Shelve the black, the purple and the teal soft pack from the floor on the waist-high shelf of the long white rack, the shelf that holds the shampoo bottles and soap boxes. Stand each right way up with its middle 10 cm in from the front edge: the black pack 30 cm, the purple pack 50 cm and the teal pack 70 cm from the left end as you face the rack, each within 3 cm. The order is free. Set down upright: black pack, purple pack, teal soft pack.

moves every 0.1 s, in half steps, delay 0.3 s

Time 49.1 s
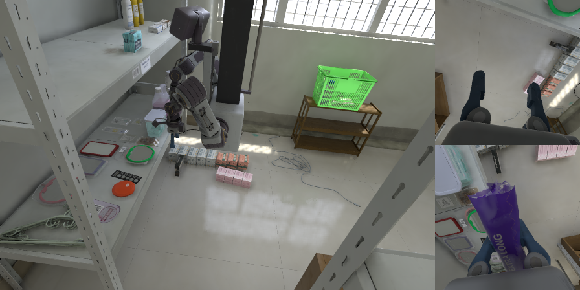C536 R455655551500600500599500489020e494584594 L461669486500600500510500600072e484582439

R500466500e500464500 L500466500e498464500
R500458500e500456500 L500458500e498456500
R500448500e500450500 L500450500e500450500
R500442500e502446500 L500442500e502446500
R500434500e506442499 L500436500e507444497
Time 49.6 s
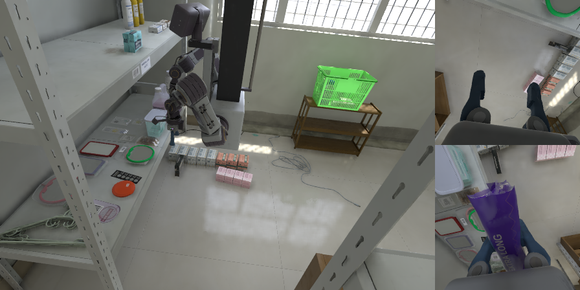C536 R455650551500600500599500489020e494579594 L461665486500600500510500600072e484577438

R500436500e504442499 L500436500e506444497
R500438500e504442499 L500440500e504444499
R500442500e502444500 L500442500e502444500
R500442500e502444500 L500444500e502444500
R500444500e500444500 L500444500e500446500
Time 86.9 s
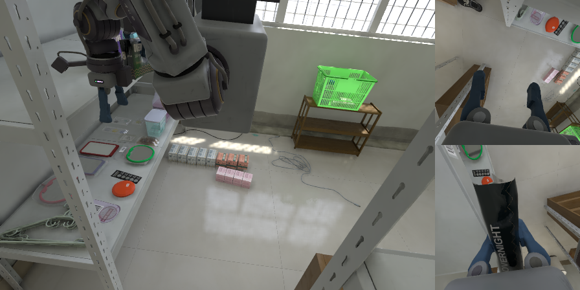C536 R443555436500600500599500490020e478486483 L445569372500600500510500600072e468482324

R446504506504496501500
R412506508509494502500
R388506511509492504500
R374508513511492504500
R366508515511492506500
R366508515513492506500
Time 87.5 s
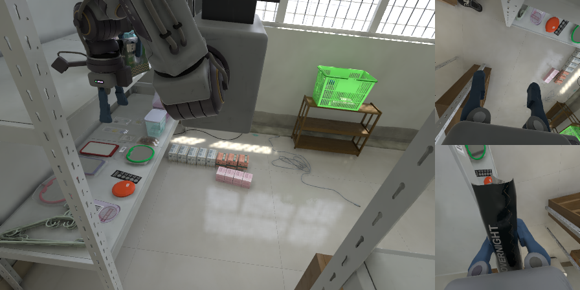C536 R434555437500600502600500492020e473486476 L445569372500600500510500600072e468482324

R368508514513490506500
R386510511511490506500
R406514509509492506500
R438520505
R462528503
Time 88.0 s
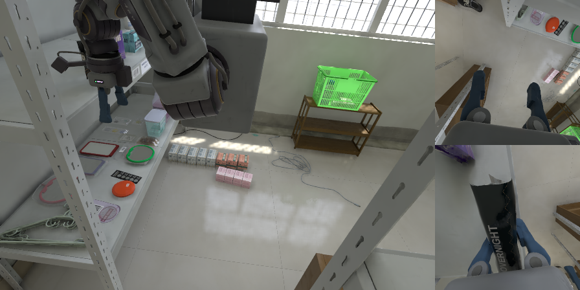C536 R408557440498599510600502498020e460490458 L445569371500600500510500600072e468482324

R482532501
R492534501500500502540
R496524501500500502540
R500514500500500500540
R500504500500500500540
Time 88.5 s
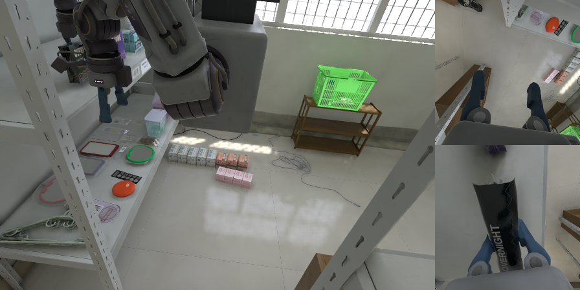C536 R397562441496599513600504500020e455495453 L445569371500600500510500600072e468482324

R500500500500500500540
R500500500
hold
hold
hold
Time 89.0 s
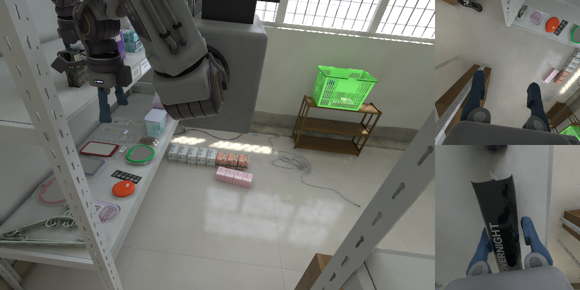C536 R397564441496599514600504500054e454495454 L445569371500600500510500600072e468482324

hold
hold
hold
R500474500
R500448500
R502420500
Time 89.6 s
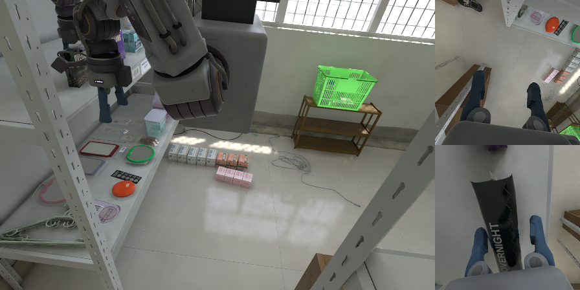C536 R397564441496599514600504500072e454495454 L445569371500600500510500600072e468482324

R510412500
R544432496491506498500
R580460491485512495500
R612488487479516494500
R626504487479516494500
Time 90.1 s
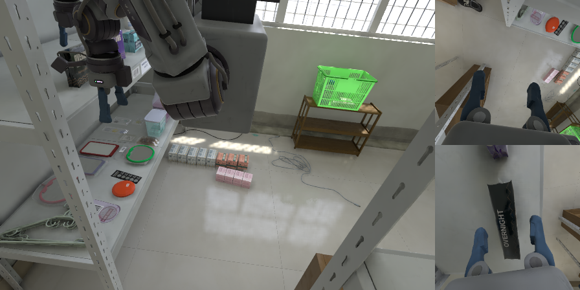C536 R399551441495599513600505500072e459491451 L445569371500600500510500600072e468482324

R630514486485510495500
R630520486491506496500
R626522487
R618524488
R600522491
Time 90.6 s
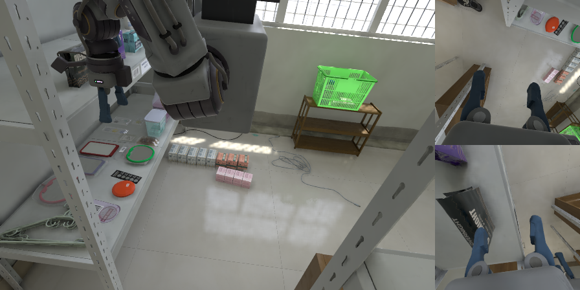C536 R425551438499600501600501490072e470486473 L445569372500600500510500600072e468482324

R578518494
R548512497
R524506498
hold
hold
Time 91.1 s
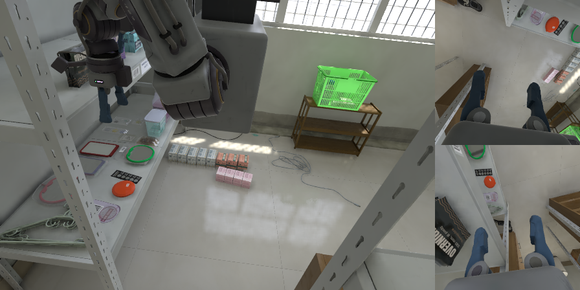C536 R442555436499600500599501490072e476487483 L445569371500600500510500600072e468482324

hold
hold
hold
hold
hold
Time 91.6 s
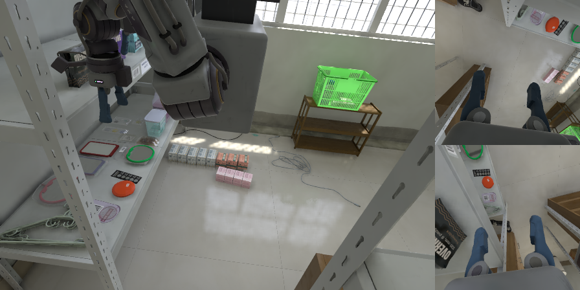C536 R443555436500600500599500490072e477487483 L445569371500600500510500600072e468482324

hold
hold
hold
hold
hold
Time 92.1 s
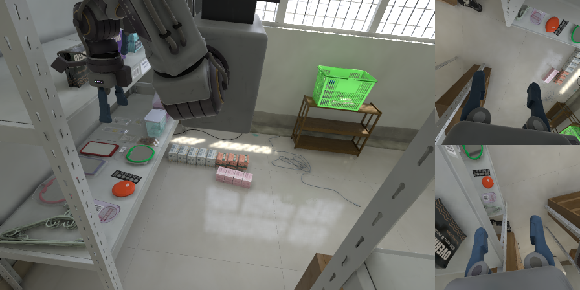C536 R443555436500600500599500490072e476487483 L445569371500600500510500600072e468482324

done
